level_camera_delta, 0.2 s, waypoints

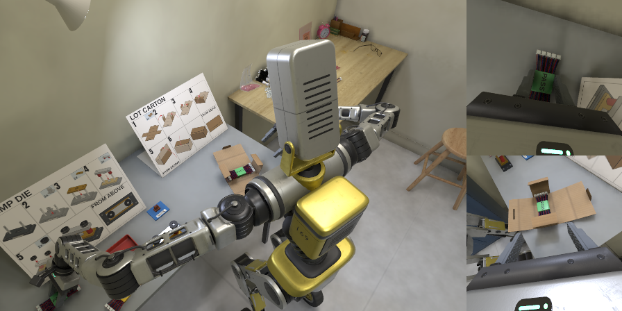R 144 881 856, -70 64 -32, -41 0 91, 88. L -571 963 285, -39 81 -44, -74 0 67, 39. Base. Camera 991, -1 74 68, 100 1 0

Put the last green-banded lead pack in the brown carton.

R500500500 L511469517500510500488 B500500500
